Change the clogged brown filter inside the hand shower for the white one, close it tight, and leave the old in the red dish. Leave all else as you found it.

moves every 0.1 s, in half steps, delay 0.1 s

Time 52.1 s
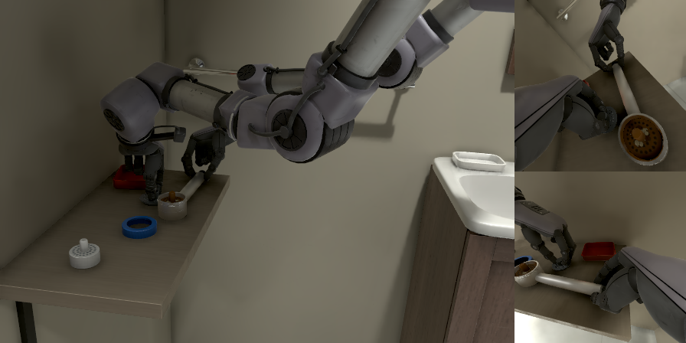C520 R476595506485579440403499523015t515531623i522560624m505562625r488543555l472540551e568528487 L456594478501600502503502400013t515467624i522439626m505440625r488457556l472460551e521538410

Lt500500499i500499500m500499500
Lt500500499m500499500
Lt500502500i500498500m500497500
Lt500506500i501494499m500493500r500501503l500501502
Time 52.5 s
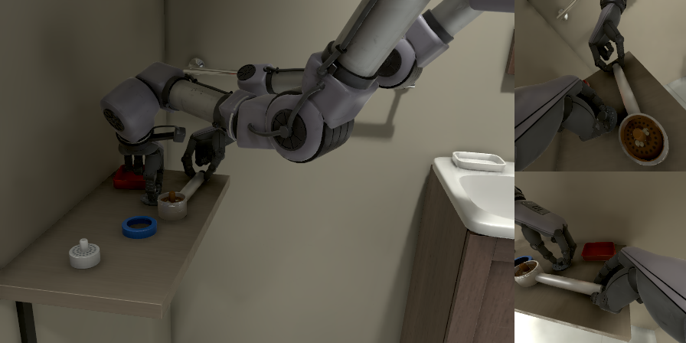C520 R476595506485579440403499523015t515531623i522560624m505562625r488543555l472540551e568528487 L455594478501600502503502400016t515469624i522437626m505438625r488457556l472460551e521538410

Lt500507500r500502506l501502505
Lt500504500i500497500m500497500r500503507l501502506
Lt500501500r500501505l500502505
Rt502523492i499487495m500491497 L503498499i500501500m500501500r500500504l500501504
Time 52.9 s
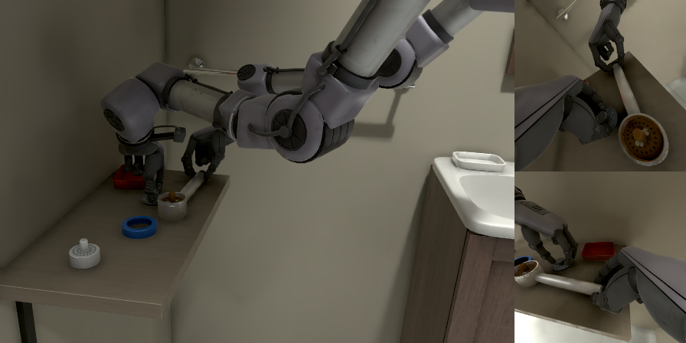C520 R476595506485579440403499523015t515531623i522560624m505562625r488543555l472540551e568528487 L455594478501600502503502400028t515475624i522431625m505432625r489460563l473462556e521538410

Rt501508498i500495499m500497499 L503486499
Rt500499500i500501500m500501500 L501470498t500499501i500501500
L501452498
Ri500501500 L504444495i500501500m500502500
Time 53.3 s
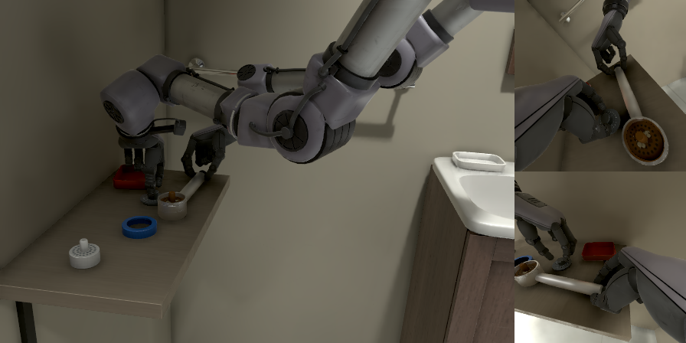C520 R476595506486579440403499523018t515529624i522562624m505563624r488543555l472540551e568528487 L455589478500600502503502400027t515474624i522432625m505433625r489460565l473463559e521538410

Rt500500499i500501500m500502501 L518454481t500497500i500504500m500503500
Rt500498500i500503500m500504501 L532470461498500499500t500495499i500503500
Rt500494500i501508500m500509501r500499503l500499502 L544488448496500499500t501486496i499506498m500505498r500500498l500499499
R503504497t500489500i501511500m500515501r500499505l500499504 L547496445t500498500i500502500m500501500r500500501l500500501
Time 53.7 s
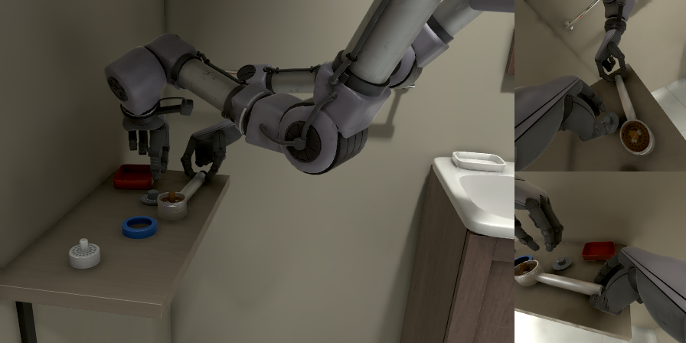C520 R476595506486579440403500523022t515527624i522564624m505563624r488543555l472540551e568528487 L460580472500600502503502400019t515470624i522436625m505436625r489460565l473463559e525540408

R503490499t500489501i501513501m500520502r500499506l500499504 L539500455498500499500t499503501i500499501l500500501
R501474498m500521502r500499506l500499505 L527502468i500498501
R500454500m500509501r500499505l500499504 L513500483
R503444503t500499500i500501500m500498500r500499504l500499504
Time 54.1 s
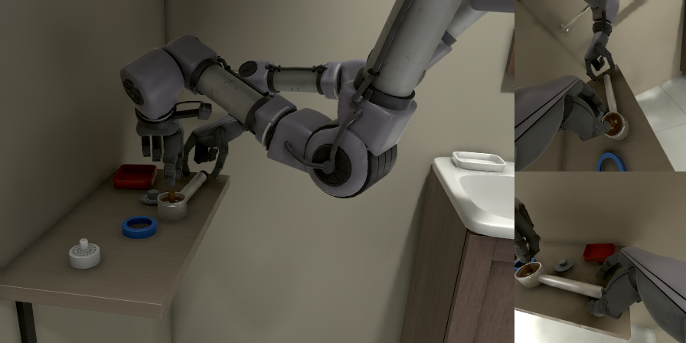C520 R476591506486579440403500523051t515516625i523578625m505584625r489541563l473538557e568530485 L467580464500600501503501400019t515470624i522436626m505437625r489460566l473462560e533545401

R511446515m500494500
R520452527m500495500
R522464528m500497500
R517476522
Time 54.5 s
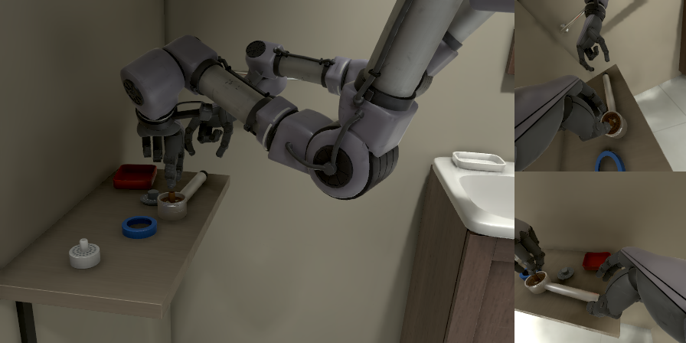C520 R479580510486579440403500523048t515515624i523578625m505579625r489540566l473538560e572532483 L467580464501600501503501400019t515471625i522436625m505436625r489460566l473462560e533545400

R509488510
R502496505
hold
hold
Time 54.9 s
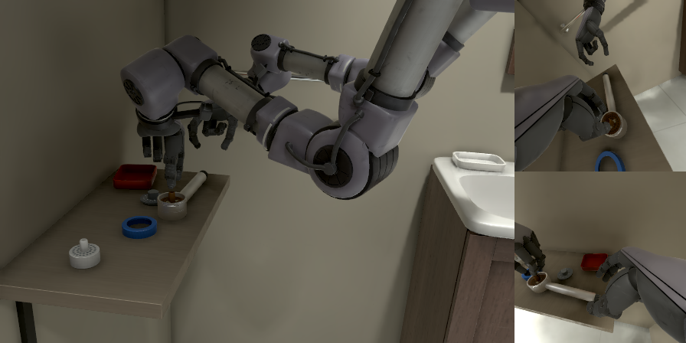C520 R481578512486579440403500523048t515515624i523578625m505578625r489540566l473538560e573533485 L467580464501600501503500400019t515471625i522436625m505436625r489460566l473462560e533545400

R500500500
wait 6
L498518499
L496534499
L498538499
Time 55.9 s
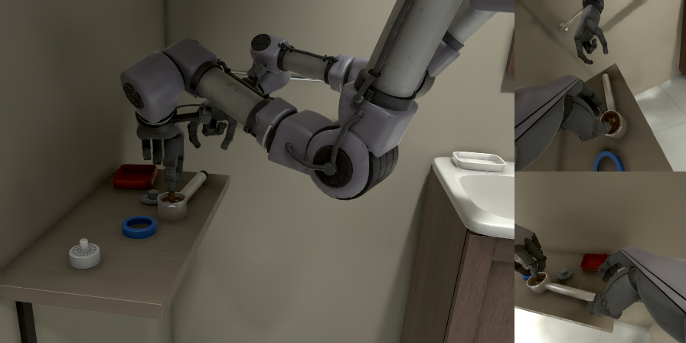C520 R481578512486579440403500523048t515515624i523578625m505578625r489540566l473538560e573533485 L467583464501600500503500400019t515471625i522436625m505436625r489460566l473462560e533545400

L500530500499500502500t500497500i500502500m500502500
L500516500t500494500i499505500m500505500
Lt500494500i499506500
Lt500495500i499506500m500505500
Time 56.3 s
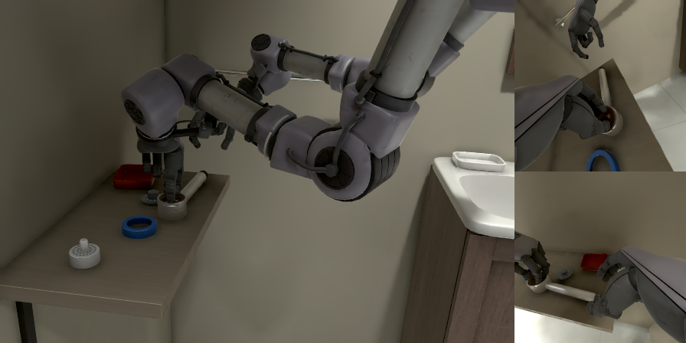C520 R481578512486579440403500523048t515515624i523578625m505578625r489540566l473538560e573533485 L467588463500600500503500400012t515467625i522439626m505440625r489460566l473462560e534546399

L500500500t500495500i499506500m500505500
Lt500499500i500502500m500505500
Lt500498499i500503499m500501500
Lt502485495i499508497m500505497r500500498l500500499
Lt504473489i499514495m500510494r500500497l500500497
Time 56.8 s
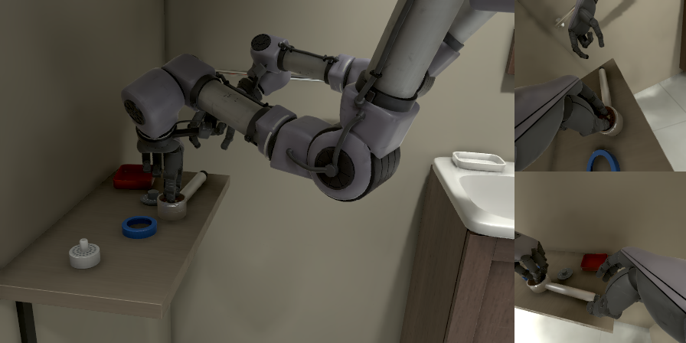C520 R481578512486579440403500523048t515515624i523578625m505578625r489540566l473538560e573533485 L467588464500600500503500400006t514465625i521443626m505444626r489460566l473462560e534546399

Lt504473489i499514494m500511494r500500497
L500498500i499515494r500500497l500500497
L500490500m500511494r500500497l500500498
L500478500t503474488m500512494r500500497l500500498
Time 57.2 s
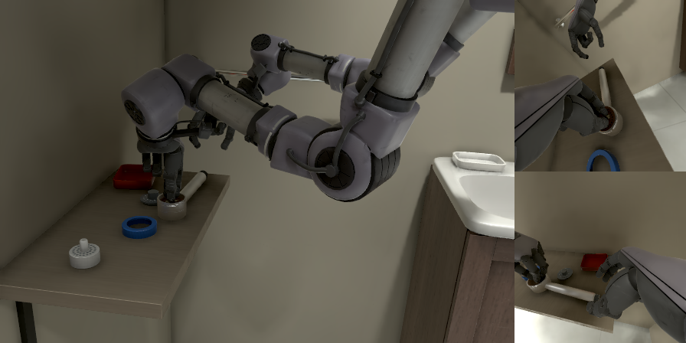C520 R481578512486579440403500523048t515515624i523578625m505578625r489540566l473538560e573533485 L467588463500600500503500400002t515462624i521444626m505445625r489460563l473462557e534546399

L499462502t504473488r500500497l500500498
L500452500i499516493r500499497l500499498
L500452500t504473488m500513493l500499498
L500460500r500499498l500499498
